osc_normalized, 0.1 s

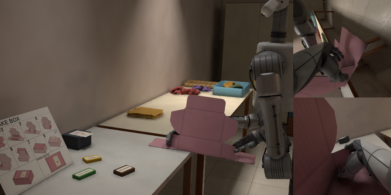R 535 -105 811, 15 87 -47, 95 0 31, 47, tips 14 20 133, 27 85 135, 6 81 135, -12 88 132. L 203 -129 818, 80 21 -56, -12 97 19, 58, tips 13 -14 134, 25 -90 136, 7 -87 136, -11 -87 131. Base. Camera -40 1653 1429, 38 -90 -19, -92 -40 2

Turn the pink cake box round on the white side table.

[0.000, 0.000, 0.000, 0.000, 0.000, 0.000, 0.15, 0.000, 0.000, 0.000, 0.000, 0.000, 0.000, 0.000, 0.000, 0.000, 0.000, 0.000, 0.000, 0.025, 0.003, -0.006, -0.004, 0.005, 0.031, 0.03, 0.001, -0.008, 0.000, 0.000, 0.012, 0.000, 0.000, 0.010, 0.000, 0.000, 0.010, 0.000, 0.000, 0.000, 0.000]
